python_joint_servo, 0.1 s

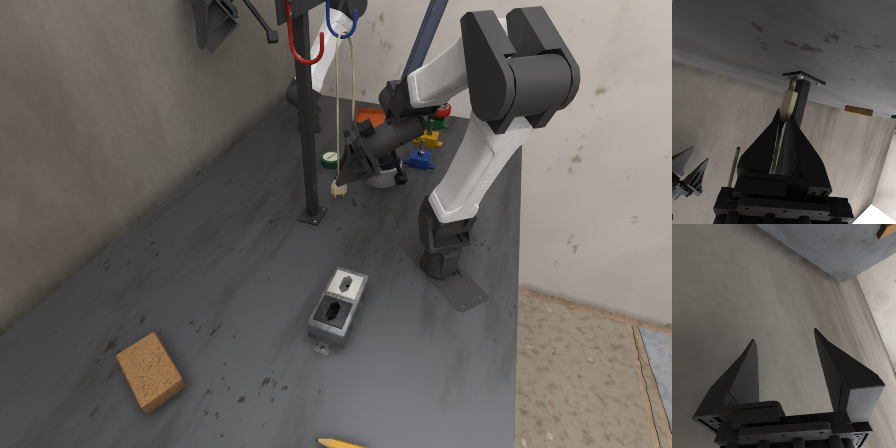R joints 9 -36 106 55 87 10, 304 -244 284, 80 18 -57, -9 98 18, 75. L joints 102 -15 143 35 151 73, 140 53 68, 82 -32 -47, 34 94 -4, 12. Camera 430 602 516, -33 -65 -68, -89 46 0
right.servo_j([0.162, -0.632, 1.854, 0.953, 1.525, 0.183])
right.gripper.move(0.075)
left.servo_j([1.772, -0.268, 2.496, 0.613, 2.629, 1.275])
left.gripper.move(0.012)

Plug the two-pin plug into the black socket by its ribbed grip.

left.servo_j([1.772, -0.270, 2.494, 0.620, 2.629, 1.277])
left.gripper.move(0.007)
